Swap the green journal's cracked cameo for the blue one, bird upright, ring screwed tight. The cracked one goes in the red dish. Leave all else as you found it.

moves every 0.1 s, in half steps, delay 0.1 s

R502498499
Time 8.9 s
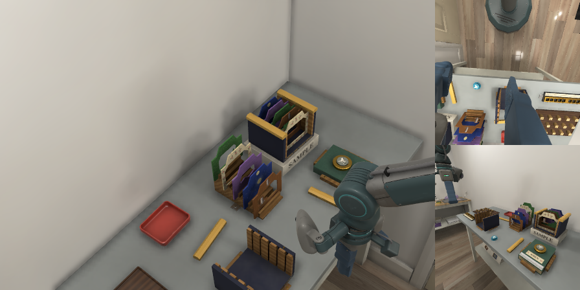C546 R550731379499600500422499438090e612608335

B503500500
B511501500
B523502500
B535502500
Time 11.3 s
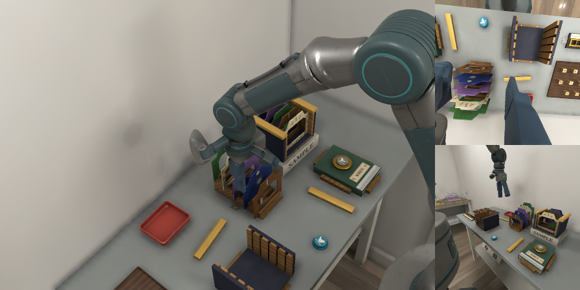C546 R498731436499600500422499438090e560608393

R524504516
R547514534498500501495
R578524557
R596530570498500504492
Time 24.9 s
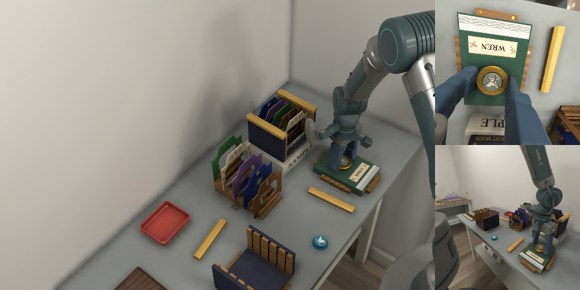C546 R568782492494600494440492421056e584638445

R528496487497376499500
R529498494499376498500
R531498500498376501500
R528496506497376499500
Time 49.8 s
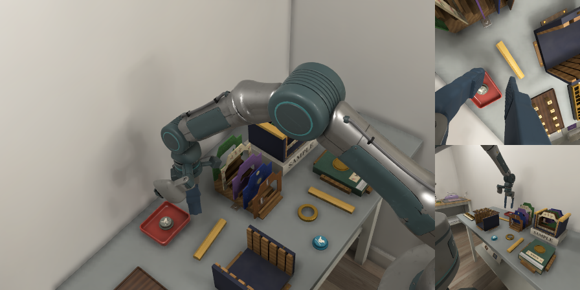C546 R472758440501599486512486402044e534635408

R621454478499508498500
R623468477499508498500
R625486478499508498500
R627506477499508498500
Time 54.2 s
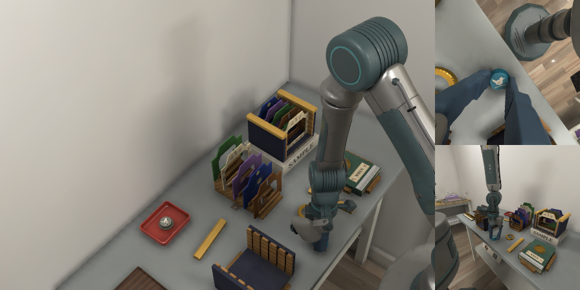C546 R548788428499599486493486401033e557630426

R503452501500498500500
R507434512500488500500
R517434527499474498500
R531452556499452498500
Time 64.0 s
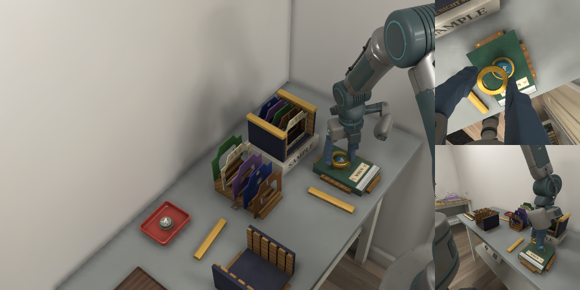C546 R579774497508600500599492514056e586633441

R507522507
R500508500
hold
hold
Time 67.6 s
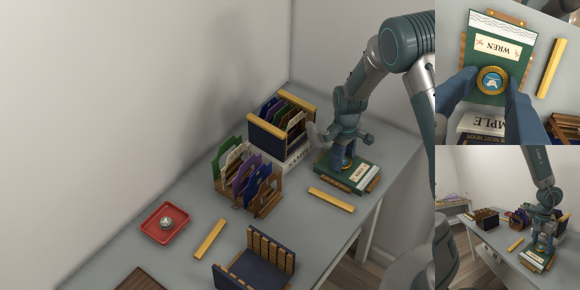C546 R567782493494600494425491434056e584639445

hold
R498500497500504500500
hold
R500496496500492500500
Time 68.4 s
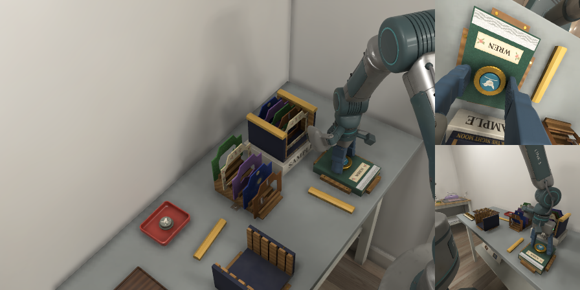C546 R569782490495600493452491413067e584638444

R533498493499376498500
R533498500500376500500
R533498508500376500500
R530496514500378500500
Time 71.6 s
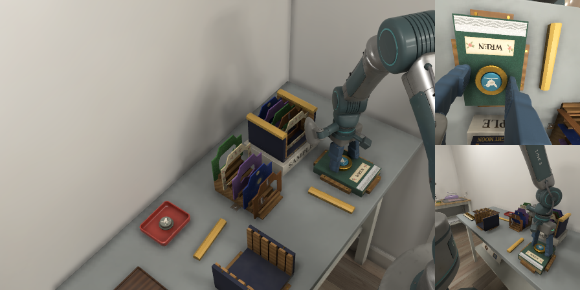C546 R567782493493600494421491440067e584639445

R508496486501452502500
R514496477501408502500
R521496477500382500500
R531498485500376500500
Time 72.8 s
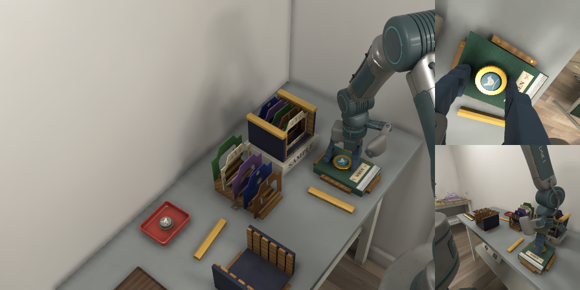C546 R580782494507600497593492465067e586638445

R496496519502418499500
R493496507502458499460
R493498500502486499460
R496498498500498500460
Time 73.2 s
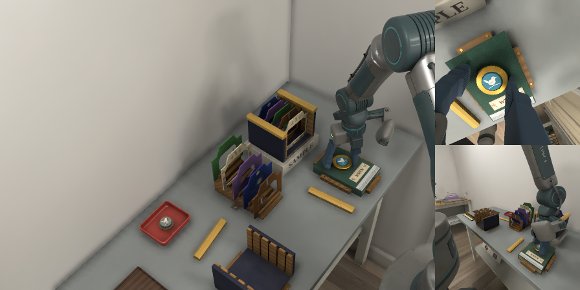C546 R580782498509600501599491515064e586639445

R498498497500502500460
R498498497500502500490
R499498498500502500490
R499498498500502500490
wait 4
R499498487503548501500
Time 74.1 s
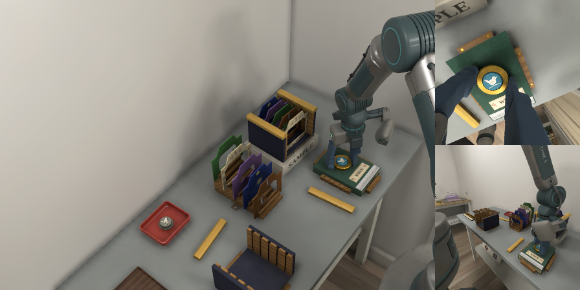C546 R580782498509600501599491514055e586639445

R496498474502596499500
R491498468500624500500
R486498471500624500500
R481498474500624500500
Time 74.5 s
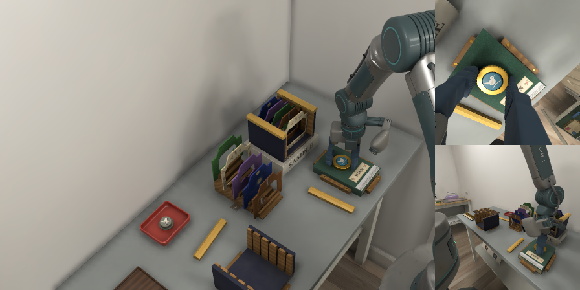C546 R579782495508600497593491464055e585638445

R476498477500624500500
R473498484499624503500
R471498488501624502500
R471498495500622500500
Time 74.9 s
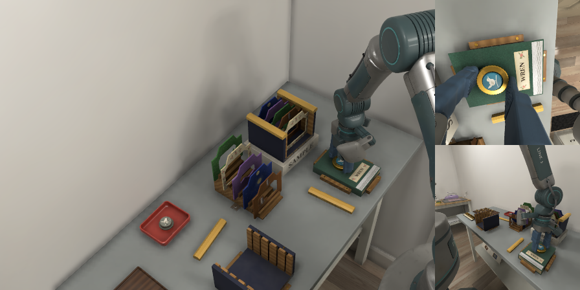C546 R575782491503600492532491406055e585638445

R471498502500624500500
R472498508501624502500
R476498510503616501500
R484498508503580501500
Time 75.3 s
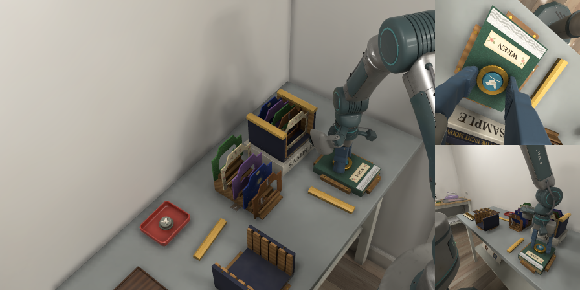C546 R569782491496600492450491414055e584639445

R492498503500542500512
R496498498500514500500
hold
hold
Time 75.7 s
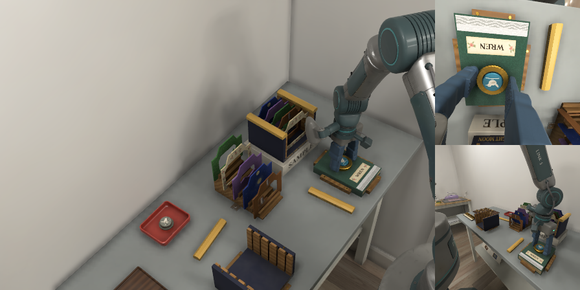C546 R567782493493600494421491440055e584639445

hold
hold
R502498496500492500500
R506498487500452500500
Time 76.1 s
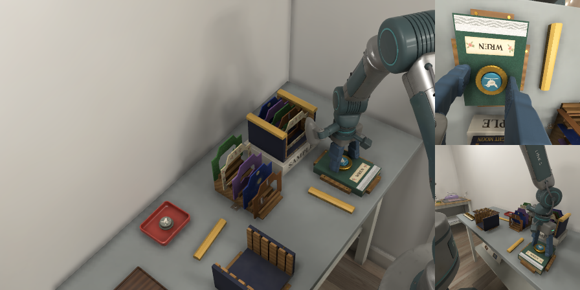C546 R567782493493600494421491439067e584639445

R514496477500408500500
R523496476501382502500
R530496484501378502500
R533498493500376500500
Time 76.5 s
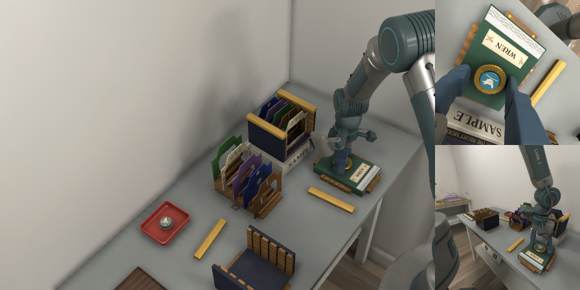C546 R570782489497600492472491404067e584638444

R534496502499376498500
R531496509499376498500
R530498514500378500500
R526498519500378500500
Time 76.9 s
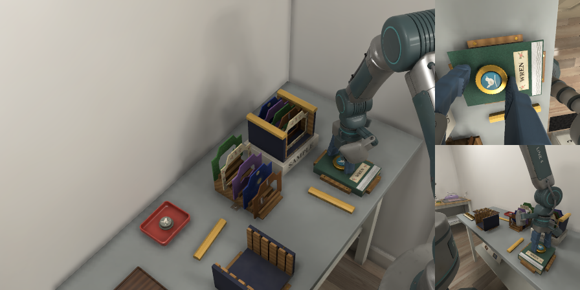C546 R577782490504600493554492416067e585638445

R520498525500376500500
R514496529500376500500
R506498529500384500500
R498496520502420499500
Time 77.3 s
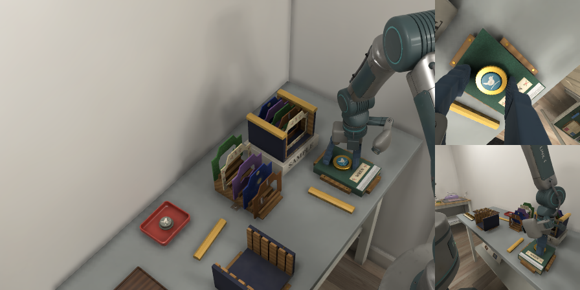C546 R581782496508600498599492486067e586638445

R493498507502458499460
R493496500502486499460
R496498498500496500460
R498498497500502500460
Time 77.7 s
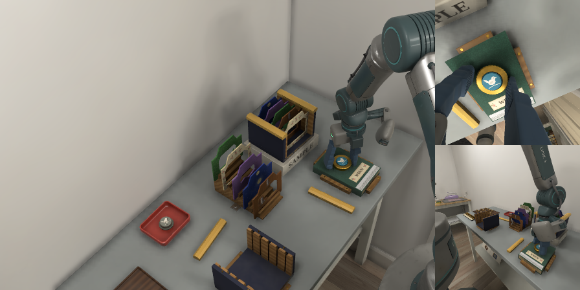C546 R580782498508600501599491515056e586639445

R498498497500502500490
R498498497500502500490
R500498496500508500490
R499498487500548500500
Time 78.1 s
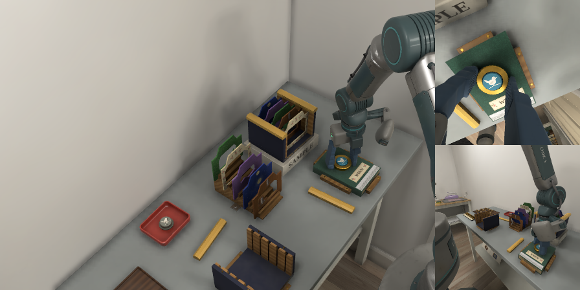C546 R580782498508600501599492514056e586639445

R497498476500592500500
R492498469502620499500
R486498471500624500500
R480498472500624500500
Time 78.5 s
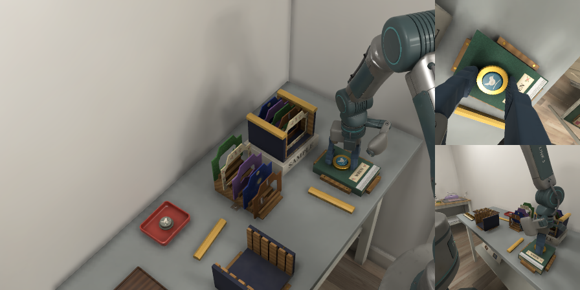C546 R579782494508600497588492453056e586638445

R476498477498624501500
R472498482500624500500
R471498488500624500500
R471498495500622500500
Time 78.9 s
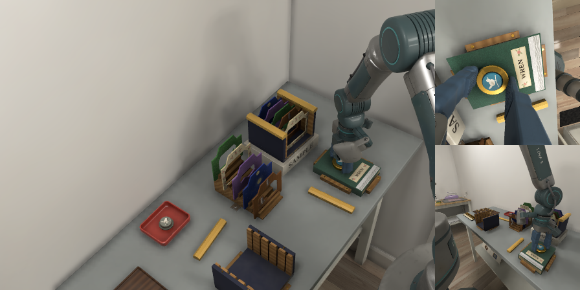C546 R573782490502600492512492401056e584638445

R471498502501622502500
R472498508501624502500
R475498513501618502500
R485498510501582502500
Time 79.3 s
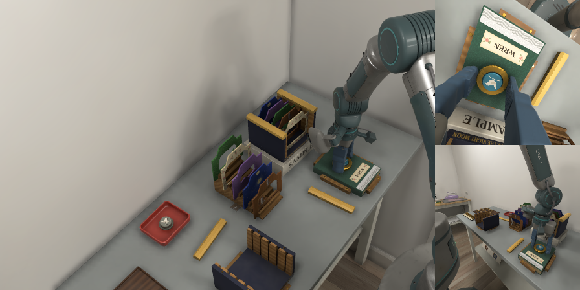C546 R569782492495600493441491420056e584639445

R492498503501540502511
R496498498500512500500
R498498497500504500500
hold
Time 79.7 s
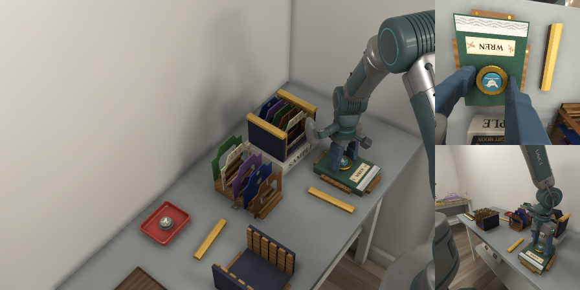C546 R567782493493600494421491439067e584639445

R502498496501492502500
R508496486500452500500
R514496477500408500500
R521496477500380500500
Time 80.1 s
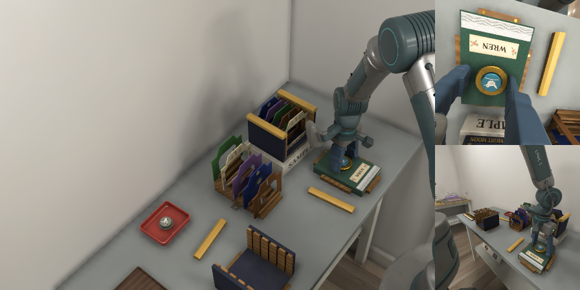C546 R568782491494600493435491425067e584639445

R530498484500376500500
R533498493500376500500
R534496502498378501500
R533496508498376501500
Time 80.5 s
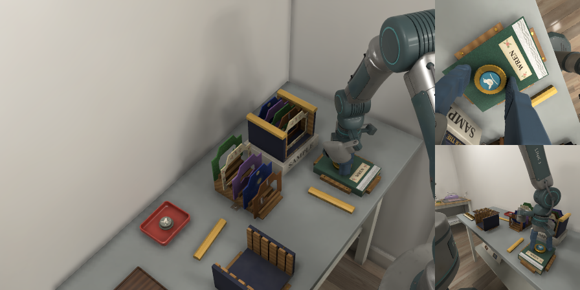C546 R574782489501600492514492401067e585638444

R530496514500376500500
R526498519500376500500
R519498526502378499500
R514498529500378500500
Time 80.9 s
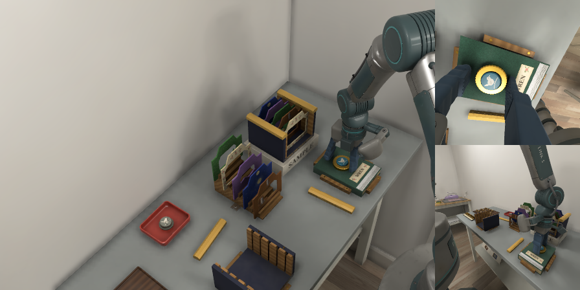C546 R579782493507600495584492447067e586638445

R506496529500384500500
R498496520502418499500
R493498507502458499460
R493498500502486499460
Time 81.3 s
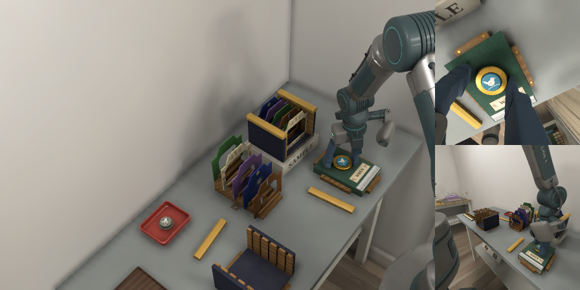C546 R580782498508600501599492511067e586639445

R496498498500498500460
R498498497500502500490
R498498497500502500490
R498498497500500500490
hold
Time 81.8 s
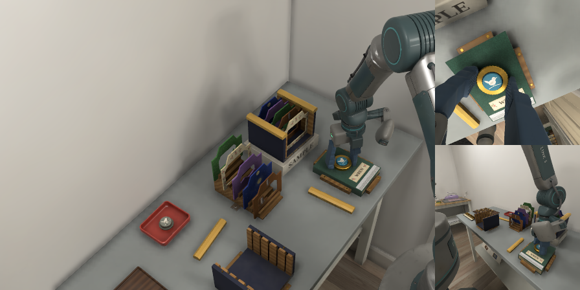C546 R580782498508600501599492515055e586639445

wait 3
R499498484500550500500
R497498473502596499500
R491498468502624499500
R485498469500624500500
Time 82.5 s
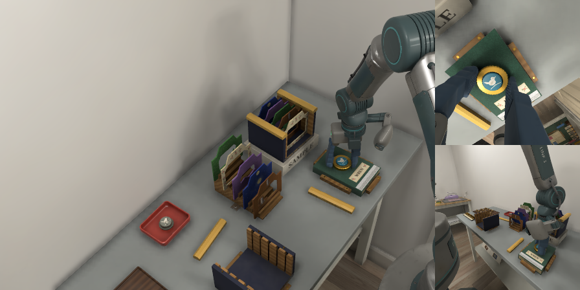C546 R580782495508600499596492474055e585638445

R480498472498624501500
R476498477498622501500
R473498484498622501500
R471498488498624501500
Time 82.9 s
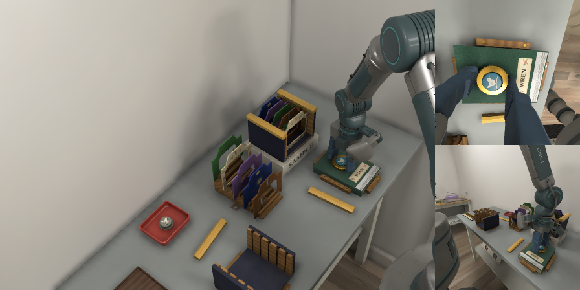C546 R576782491505600493552492415055e585638445

R471498495500624500500
R469498500500624500500
R471498506500624500500
R474498512501618502500
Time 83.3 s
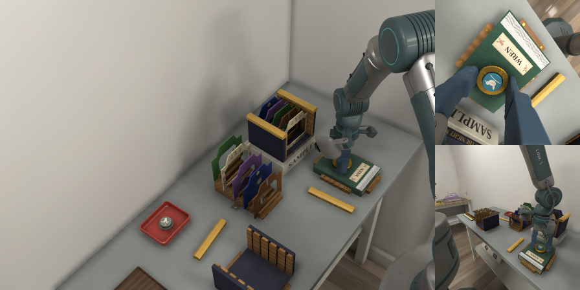C546 R571782491498600492470492405056e584638445

R485498507501584502500
R493498500500546500500
R497498495500516500490
R497498495498508501490
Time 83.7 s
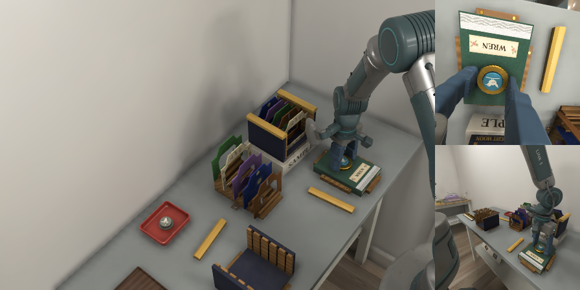C546 R567782493494600495422492437055e584639445

R497498492498504501490
hold
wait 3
R497498492500504500510
hold
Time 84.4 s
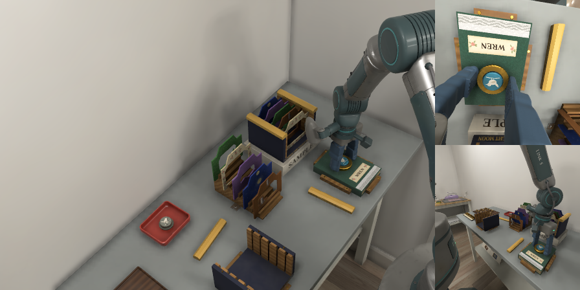C546 R567782493493600495422491438055e584639445

hold
hold
hold
hold
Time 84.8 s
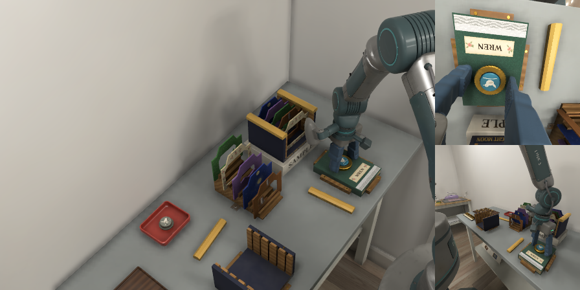C546 R567782492493600495421491439065e584639445

hold
R497494495
R496484493
R497468495
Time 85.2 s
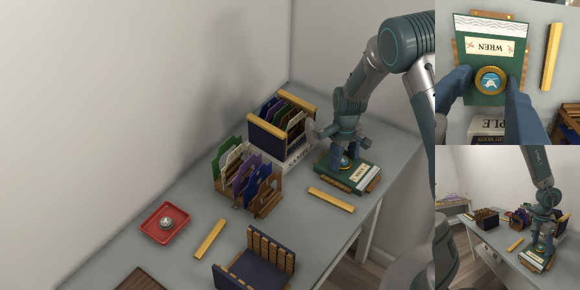C546 R567782493493600495421491439065e584639445

R499446498500500500506
R501424497
R501410497500500500509
R501404497
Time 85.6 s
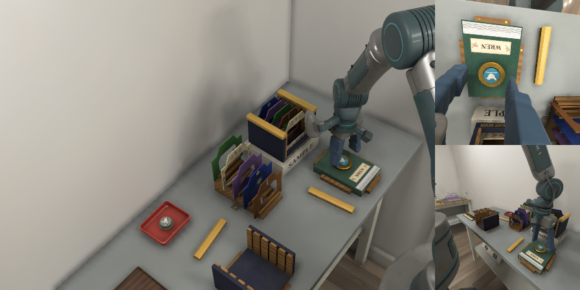C546 R566773492493600495421491439071e585632440

R499414498
R499434498
R499460498
R499480498
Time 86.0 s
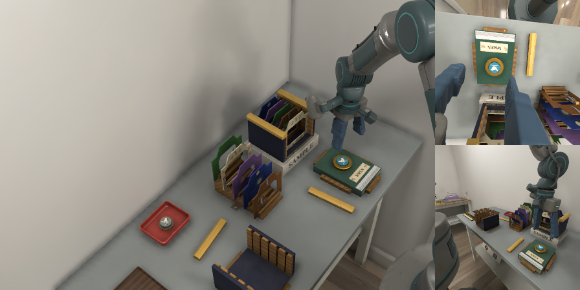C546 R566756492493600495421491439075e587623432

R501494497500500500503
R501498497
hold
hold
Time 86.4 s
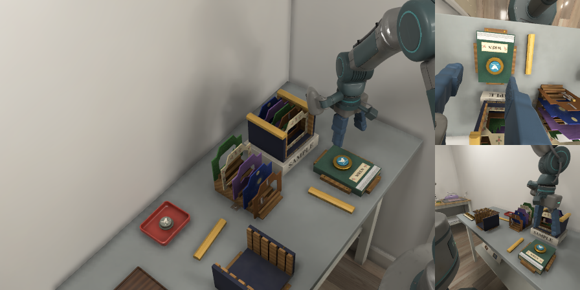C546 R566754492493600495421491439078e587622431

hold
hold
hold
hold
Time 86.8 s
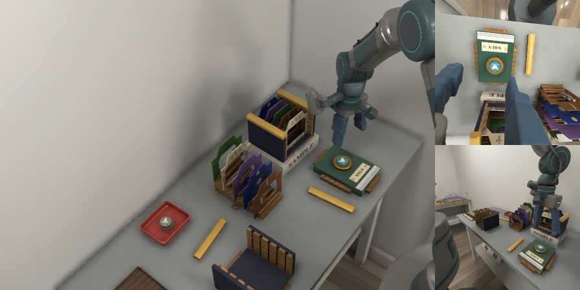C546 R566754492493600495421491439078e587622431

hold
hold
hold
hold
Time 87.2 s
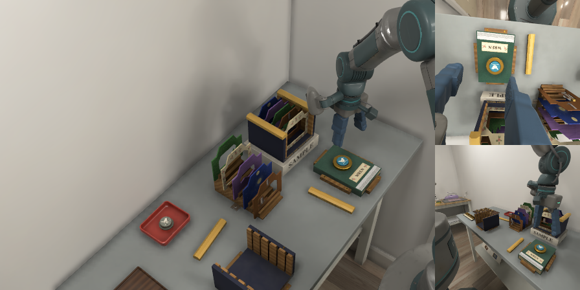C546 R566754492493600495421491439078e587622431

done
